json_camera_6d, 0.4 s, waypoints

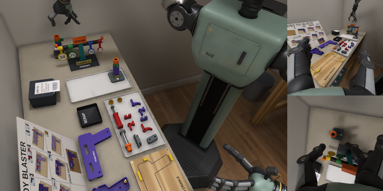R -451 -393 1184, -42 47 78, 74 -32 59, 52, tips 0 -35 145, 23 102 129, 0 34 147, -23 97 134. L 248 220 695, -86 -38 34, 50 -55 66, 126, tips 0 76 145, 23 -74 147, 0 -74 147, -23 -74 147. Base. Camera 893, 7 -65 -75
{"right": {"position": [-0.451, -0.393, 1.184], "rotation": [-0.529, -0.822, 0.211, 0.739, -0.325, 0.590], "gripper": 0.052, "thumb": [0.000, -0.035, 0.145], "index": [0.023, 0.102, 0.129], "middle": [0.000, 0.034, 0.147], "ring": [-0.023, 0.097, 0.134]}, "left": {"position": [0.248, 0.220, 0.695], "rotation": [0.064, -0.742, -0.668, 0.501, -0.555, 0.664], "gripper": 0.126, "thumb": [0.000, 0.076, 0.145], "index": [0.023, -0.074, 0.147], "middle": [0.000, -0.074, 0.147], "ring": [-0.023, -0.074, 0.147]}, "base": [0.000, 0.000, 0.000]}

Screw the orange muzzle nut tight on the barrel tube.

{"right": {"position": [-0.445, -0.396, 1.178], "rotation": [-0.511, -0.840, 0.182, 0.729, -0.311, 0.609], "gripper": 0.052, "thumb": [0.000, -0.036, 0.144], "index": [0.023, 0.102, 0.130], "middle": [0.000, 0.034, 0.147], "ring": [-0.023, 0.102, 0.129]}, "left": {"position": [0.248, 0.221, 0.695], "rotation": [0.064, -0.742, -0.667, 0.501, -0.555, 0.665], "gripper": 0.126, "thumb": [0.000, 0.076, 0.145], "index": [0.023, -0.074, 0.147], "middle": [0.000, -0.074, 0.147], "ring": [-0.023, -0.074, 0.147]}, "base": [0.000, 0.000, 0.000]}
